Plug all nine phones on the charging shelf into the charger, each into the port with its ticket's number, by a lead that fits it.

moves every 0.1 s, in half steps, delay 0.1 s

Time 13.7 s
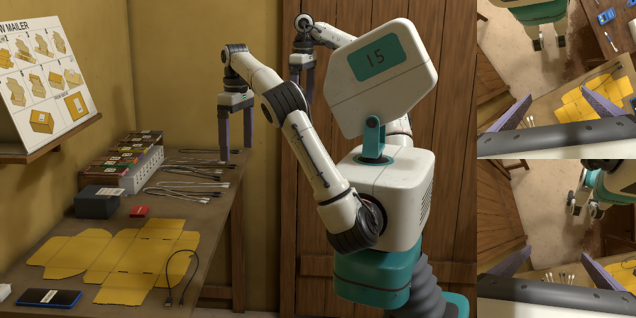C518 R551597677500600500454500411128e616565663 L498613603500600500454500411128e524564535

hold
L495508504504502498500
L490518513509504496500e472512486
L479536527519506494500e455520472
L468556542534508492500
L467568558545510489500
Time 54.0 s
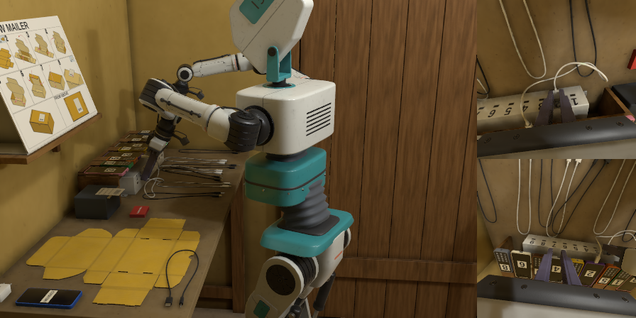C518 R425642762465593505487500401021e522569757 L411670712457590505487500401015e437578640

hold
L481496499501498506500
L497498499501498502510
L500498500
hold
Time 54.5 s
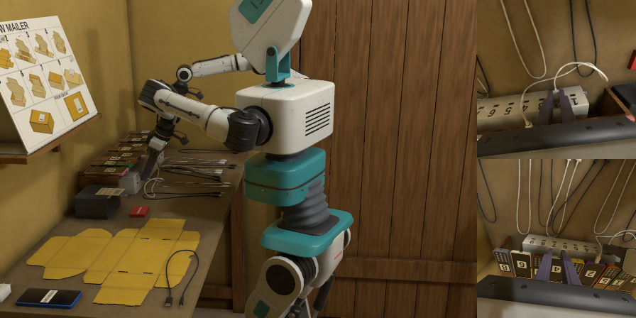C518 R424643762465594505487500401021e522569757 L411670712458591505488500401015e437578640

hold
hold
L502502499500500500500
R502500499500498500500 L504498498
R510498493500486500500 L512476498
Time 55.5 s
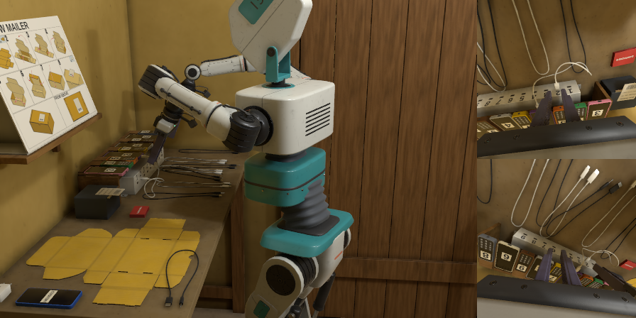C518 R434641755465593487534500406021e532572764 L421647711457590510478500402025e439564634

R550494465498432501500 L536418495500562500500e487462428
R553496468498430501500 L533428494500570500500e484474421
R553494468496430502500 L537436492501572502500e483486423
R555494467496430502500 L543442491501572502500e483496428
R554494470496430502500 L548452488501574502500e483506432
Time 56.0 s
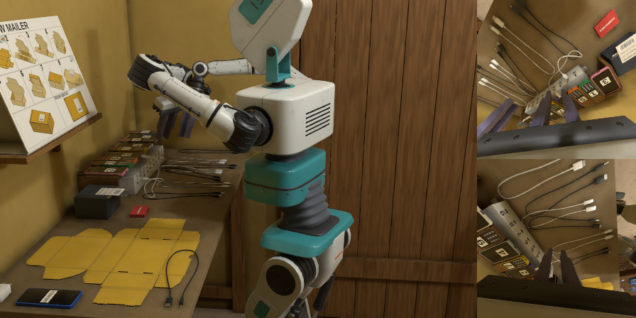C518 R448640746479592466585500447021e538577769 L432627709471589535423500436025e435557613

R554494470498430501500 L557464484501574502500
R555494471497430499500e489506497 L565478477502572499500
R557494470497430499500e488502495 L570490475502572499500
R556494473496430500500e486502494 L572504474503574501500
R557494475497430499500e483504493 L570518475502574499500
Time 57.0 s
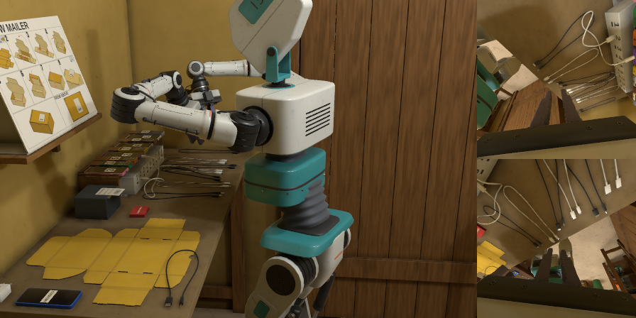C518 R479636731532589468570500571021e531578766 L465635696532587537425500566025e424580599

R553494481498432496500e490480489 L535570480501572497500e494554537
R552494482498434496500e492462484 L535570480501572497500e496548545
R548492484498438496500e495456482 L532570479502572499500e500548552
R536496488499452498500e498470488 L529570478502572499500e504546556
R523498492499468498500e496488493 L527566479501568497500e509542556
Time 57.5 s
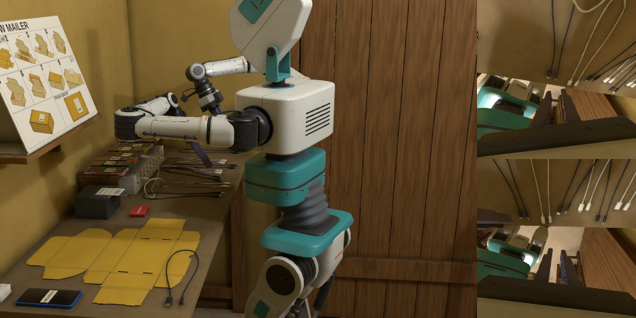C518 R493635726547588491519500598021e530571762 L474654690551586508484500599025e424595612

R511498499499486498500 L520550483502552499500
L512534489500534500500
R499500498500500500500 L506516495500516500500
hold
hold
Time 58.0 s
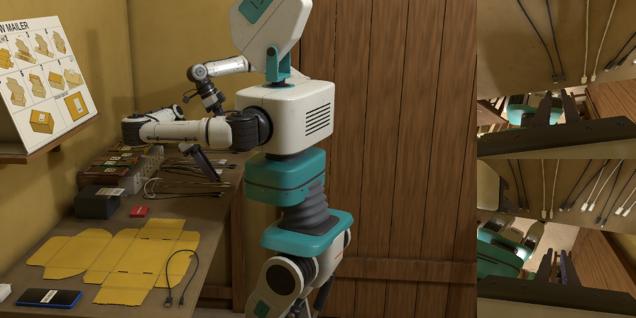C518 R494634726548588494512500599021e529570762 L478662688552585493513500599025e426600619

R500500500
L500504500
L499520498500502500500
L499540498500504500500
L499552498500504500500
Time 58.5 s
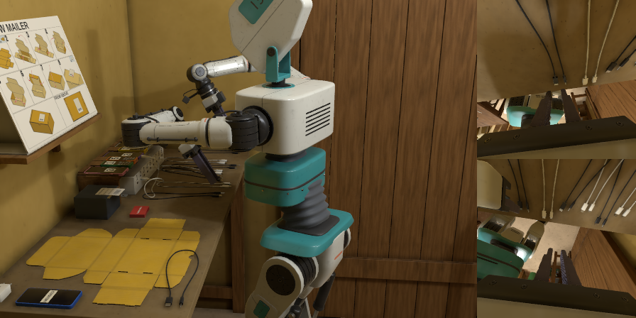C518 R494634726548588494512500599021e529570762 L477667687552585493514500599025e426602619

L501556497e504520507
L500546500e503512505
L500530500e502514499
L500516500
hold
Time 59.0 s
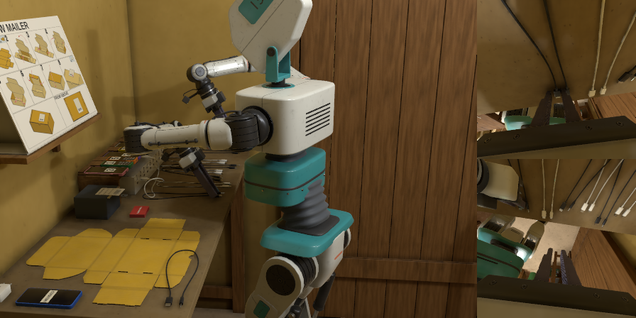C518 R494634726548588494512500599021e529570762 L478677687552585492515500599025e427607620

hold
L498502501501500502475
hold
hold
hold
hold
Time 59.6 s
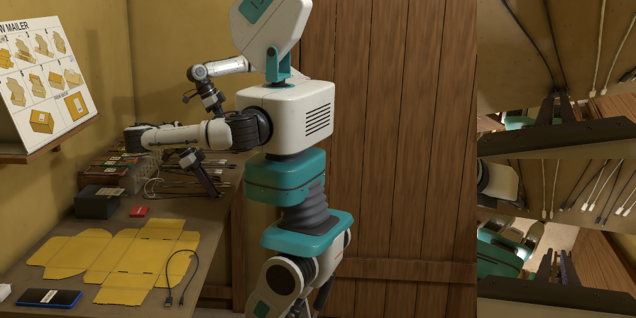C518 R494634726548588494512500599021e529570762 L477677687552585492515500599015e427607620

L500502500
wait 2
R487508514 L498476501500498500500
R470518529 L497448504500492500500
R452526543 L490434507500468500500
R445530551e468520485 L486436512499444498500e485462440
R454526542e472514485 L481442515499432498500
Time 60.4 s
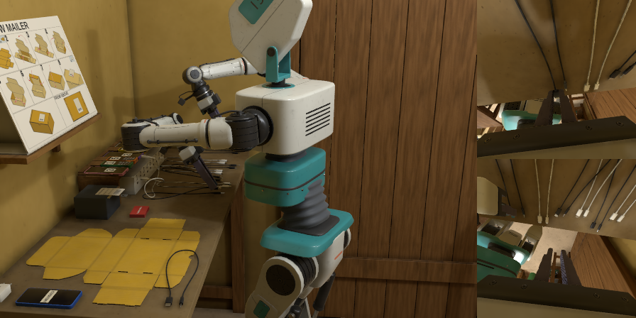C518 R486639733548587494512500599021e524575760 L476666688552586501498500600015e424600613

R468520530e481512490 L476448515499428498500
R483510515 L474452516500426500500
L474454516500426500500
L472456515501428497500
R500500500 L468460512501428497500e507458461
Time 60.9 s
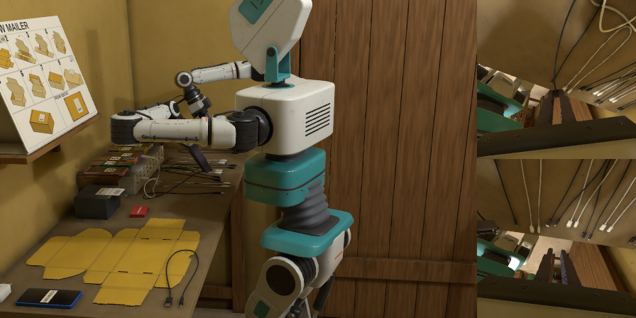C518 R480642739548588494512500599021e521576759 L469652693539585535434499575015e423590595

L462466513500426500500e508452471
L456474514500426500500e509456486
L450484512499426498500
L446490513499426498500
L441496513500426500500
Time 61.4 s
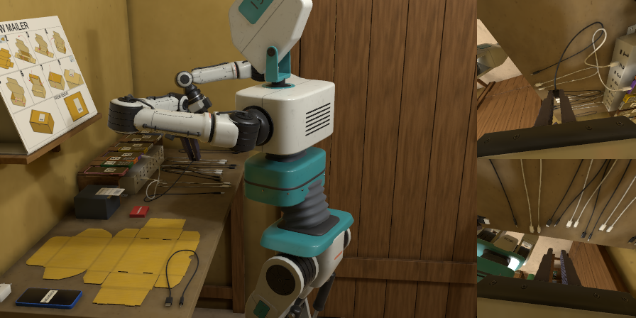C518 R480642739548588494512500599021e521576759 L457645696508585552401500514015e425580592

L438500512500426500500
L438500510500424500500
L438500507500424500500e506476555
L440500506500426500500
L441500504500426500500
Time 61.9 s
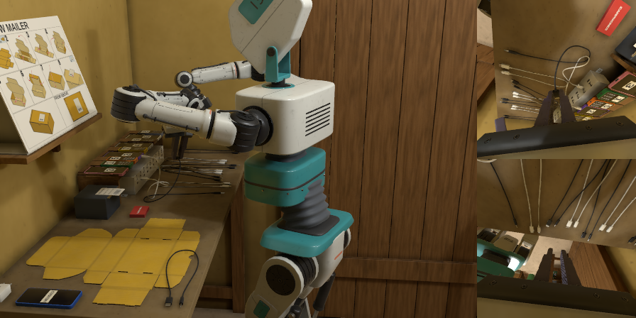C518 R480642739548588494512500599021e521576759 L440645699471585545416500446015e426574605

L443500503501426502500
L446504501501426502500
L453514500500426500500e518500574
L457528500500432500500e518508569
L464552501501454502500e508530550
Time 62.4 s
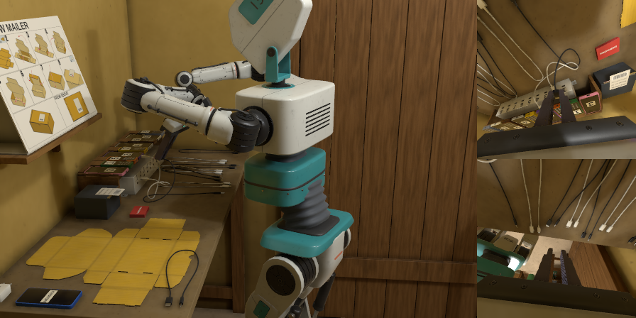C518 R480642739548588494512500599021e521576759 L424648700448585512477499403015e430574624

L469574501501478502500e499544528
L471578501e495542512
L474570502502500499500e495534503
L477554503
L481538503
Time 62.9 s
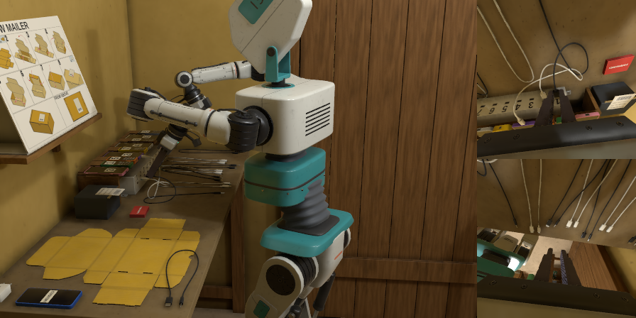C518 R480642739548588494512500599021e521576759 L417666700447585507487500401015e430585629

L489520501
hold
hold
hold
hold
L490500503
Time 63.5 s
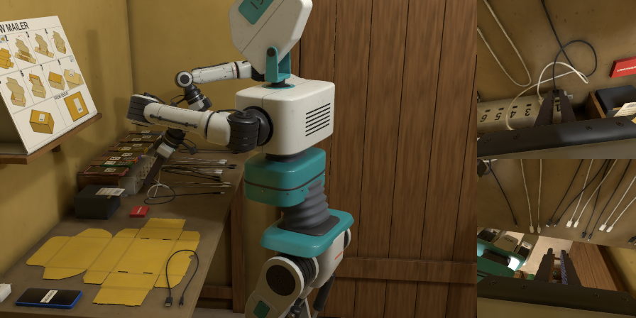C518 R480642739548588494512500599021e521576759 L415669701447585507487500401015e429587628

L483498507499500503500
L485500506
L488500504501500502500
L489500501
L489500501
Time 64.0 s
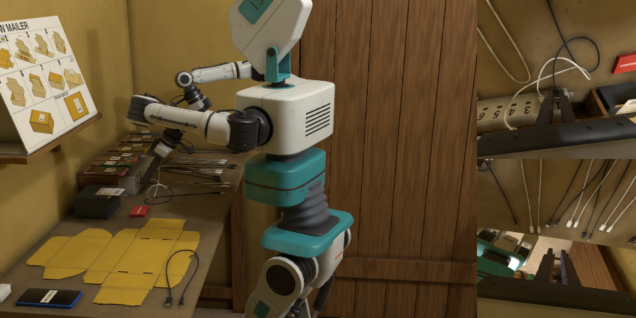C518 R480642739548588494512500599021e521576759 L411669702446584507487500401015e429587629

L487500500501500502500
L484500499500498504500
L484498499
L485498501
hold
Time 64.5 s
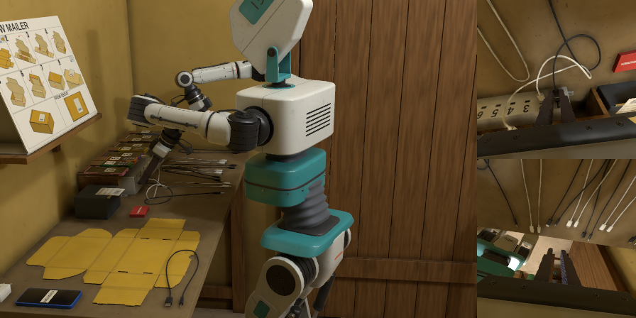C518 R481642739548588494512500599021e521576759 L411669702446584507487500401015e430587629

hold
L478498500501500506500
L469498501
L462496502502500508500
L460496501
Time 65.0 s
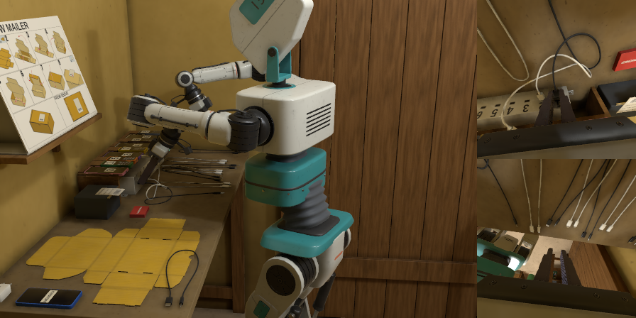C518 R481642739548588494512500599021e521576759 L409669702446584507486500401015e429588628

hold
hold
hold
L482498500501498506500
L496500500501498502510
L500500500
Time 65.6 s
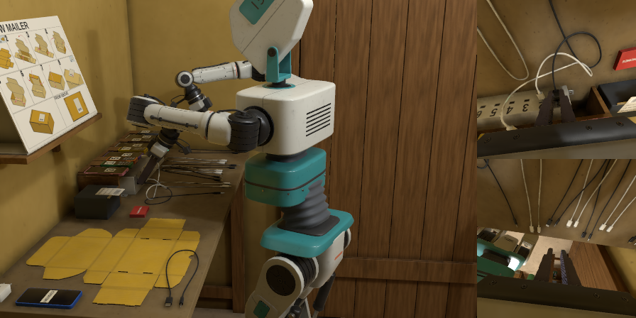C518 R480642739548588494512500599021e521576759 L409669702447584507486500401015e429588628

hold
hold
hold
hold
L502496499
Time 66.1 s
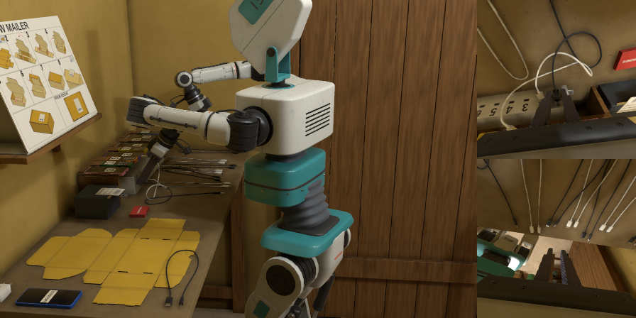C518 R480642739548588494512500599021e521576759 L409669702446584507487500401025e429588628

L512480498e503482501
L526460498500500500503e504468500
L541440497
L546424494499500498500
L535418489498506496500
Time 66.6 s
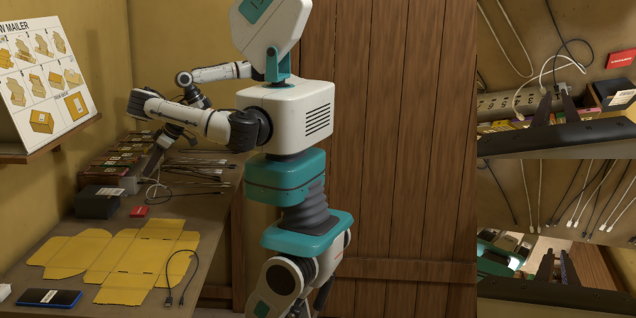C518 R480642739548588494512500599021e521576759 L417656701446584508486500401025e430580627

R501500497 L512422485499514494500
R499504480 L480442483498520492500
R497510459500498500500 L452462482497526490500e486486435
R495516435500494500500 L441472481496530488500e487494432
R496518419500494500500 L440474480496530488500e489500436
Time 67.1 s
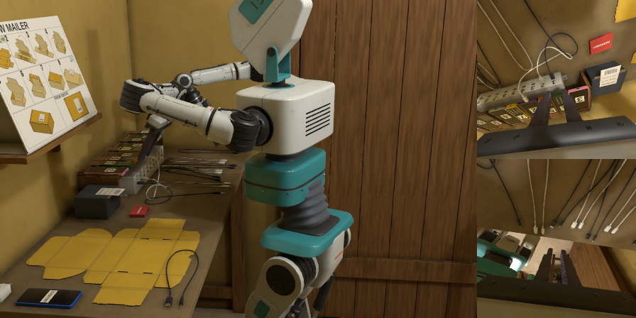C518 R480644730548588495510500599021e518577757 L411641696455588516466500406028e427574612

R497520411500494500500 L442474479496530488500
R497522411500494500500e465506467 L443474482495528491500
R495528412498494501500e463508463 L456480485495522494500
R496536414498494501500e462514461 L470486491495514496500
R496546423498494501500e462524461 L484494495499508498500
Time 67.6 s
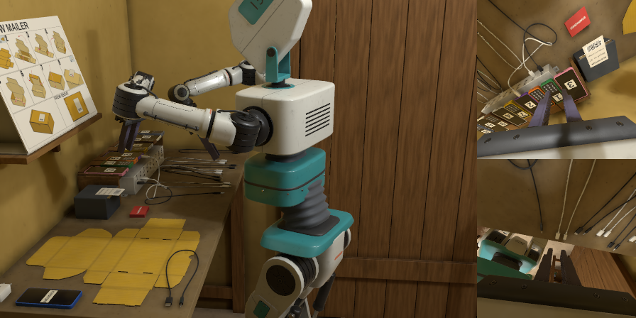C518 R478652706548588499504500600021e508579747 L398635692467592521446500416028e426575603

R496552437500494500500e468528465 L495500498500502500500
R498548458e478526475
R498538479498498501500e490520489
R499520494
R499506498
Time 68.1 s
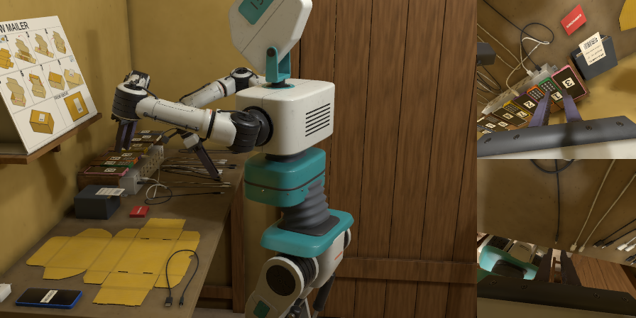C518 R478663695548588500500500600021e502585741 L397635692467592522445500416028e426575602

hold
hold
R500520500
R501540497500498500500
R501552497
R499554498e491528491
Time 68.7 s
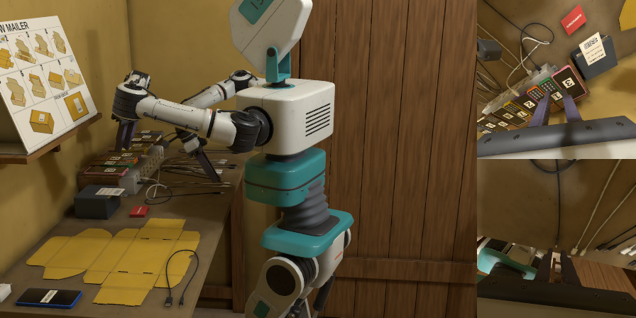C518 R478669695548588500500500600021e501590740 L397635692467592521445500416028e426575602

R499546498e494520492
R499532498
R500516500
hold
R500500500500500500479
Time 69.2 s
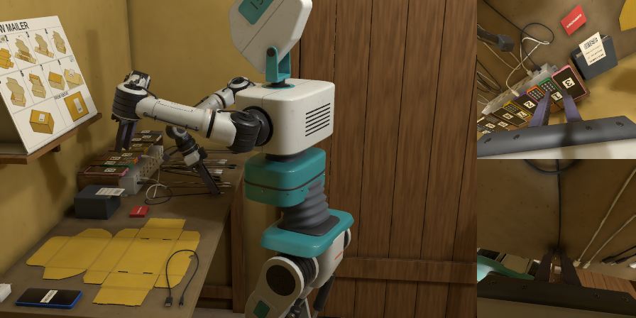C518 R478677695548588500500500600021e500594739 L397635692467592521445500416028e426575602

L500500500
hold
hold
hold
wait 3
R498476501
